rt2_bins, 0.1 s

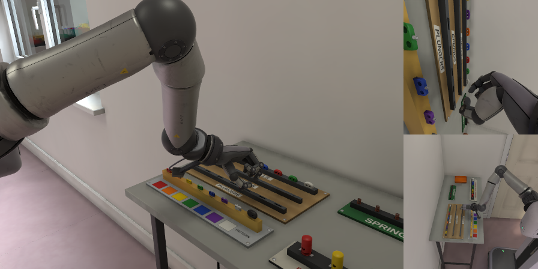R 536 -222 837, 26 -61 -75, 96 23 15, 6, tips 15 26 90, 15 52 92, 5 37 62, -8 34 55. Base. Camera 8 -771 1265, 54 75 -38, 80 -60 -5

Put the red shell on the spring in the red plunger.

0 141 133 128 142 130 125 238 128 128 128 128 128 128 128 128 128 128 128 128 128 128 128
